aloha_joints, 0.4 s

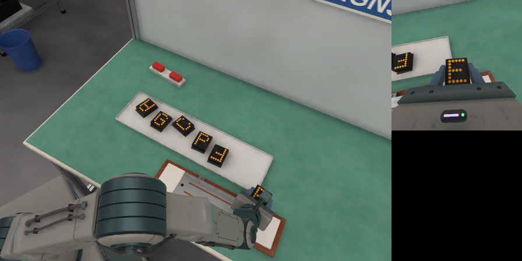R joints 35 43 5 107 101 35 38, 651 -204 79, 75 24 -62, 31 -95 0, 55. Torso joints 496. Base. Camera 293 -304 900, 34 43 -84, 82 -57 4
[0.616, 0.752, 0.091, 1.862, 1.769, 0.609, 0.657, 0.50, 0.496, 0.000, 0.000, 0.000]

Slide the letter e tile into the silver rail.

[0.736, 0.848, 0.016, 1.684, 1.404, 0.821, 0.816, 0.40, 0.496, 0.000, 0.000, 0.000]
